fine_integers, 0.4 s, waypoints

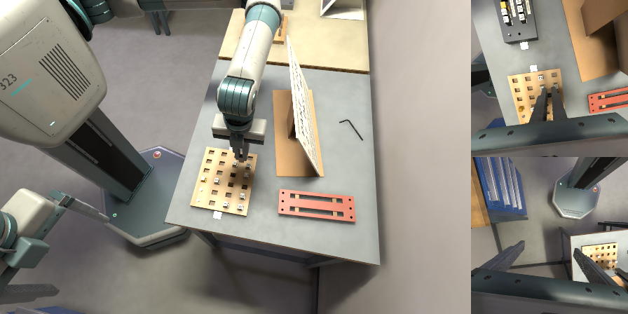R 393 -262 1074, 0 0 -100, 0 100 0, 128. L 537 129 890, 1 0 -100, 97 26 1, 11. Base. Camera 701 -162 1540, -24 38 -89, 89 44 -5
39313,-26172,107351,-1,-31392,-20,12800,53747,12949,89002,19099,24861,31,1096,0,0,0

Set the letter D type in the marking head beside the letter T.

39310,-26099,107375,-3,-31400,-3,12800,43834,28161,88956,19145,24933,-4,794,-2,0,0
